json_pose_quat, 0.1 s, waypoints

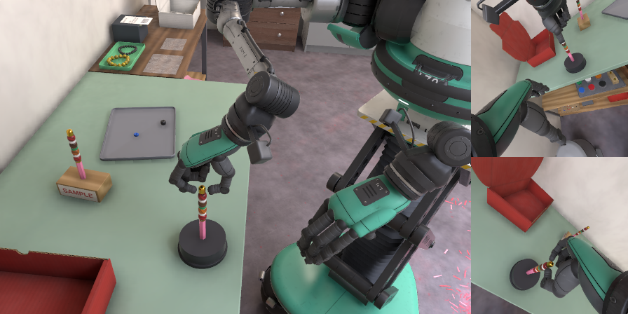R 541 -164 153, -1 0 -100, 70 -71 -1, 8, tips 18 30 106, 18 63 108, 7 42 71, -10 40 63, -22 40 55. L 438 53 146, 1 -1 -100, -86 51 -1, 96, tips 15 12 123, 21 -106 124, 4 -106 125, -13 -107 122, -28 -104 102. Camera 829 191 617, -55 -54 -64, -72 69 5
{"right": {"position": [0.541, -0.164, 0.153], "rotation": [0.002, -0.926, -0.378, 0.004], "gripper": 0.008, "thumb": [0.018, 0.030, 0.106], "index": [0.018, 0.063, 0.108], "middle": [0.007, 0.042, 0.071], "ring": [-0.010, 0.040, 0.063], "little": [-0.022, 0.040, 0.055]}, "left": {"position": [0.438, 0.053, 0.146], "rotation": [0.000, -0.497, 0.868, -0.005], "gripper": 0.096, "thumb": [0.015, 0.012, 0.123], "index": [0.021, -0.106, 0.124], "middle": [0.004, -0.106, 0.125], "ring": [-0.013, -0.107, 0.122], "little": [-0.028, -0.104, 0.102]}}

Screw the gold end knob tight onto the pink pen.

{"right": {"position": [0.541, -0.165, 0.154], "rotation": [0.001, -0.731, -0.683, 0.003], "thumb": [0.017, 0.029, 0.106], "middle": [0.007, 0.043, 0.073], "ring": [-0.010, 0.040, 0.066], "little": [-0.022, 0.040, 0.057]}, "left": {"position": [0.438, 0.052, 0.147], "rotation": [0.000, -0.502, 0.865, -0.001]}}
